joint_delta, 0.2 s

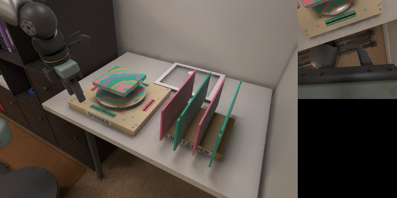R joints 58 7 -8 110 9 56 -58, 245 -401 161, 15 -7 -99, -22 -97 3, 48. Torso joints 352. Base. Camera -52 -836 507, 68 41 -61, 51 -86 0

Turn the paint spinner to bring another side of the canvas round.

R473475513538533439582490
